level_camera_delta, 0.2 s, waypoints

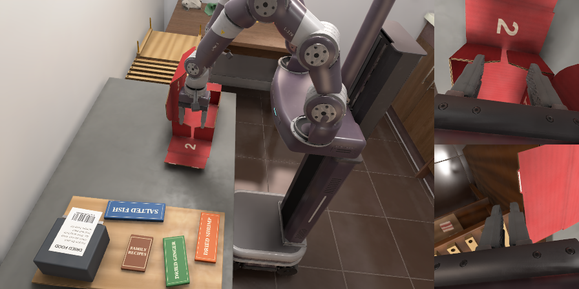R 40 765 1162, -4 90 -42, -11 -43 -90, 13. L -9 673 771, -2 100 -1, -99 -1 13, 63. Base. Camera 1636, 8 71 70, 99 -11 0

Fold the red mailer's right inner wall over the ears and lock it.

R497497492500500500500 L500510500500500498501 B500500500
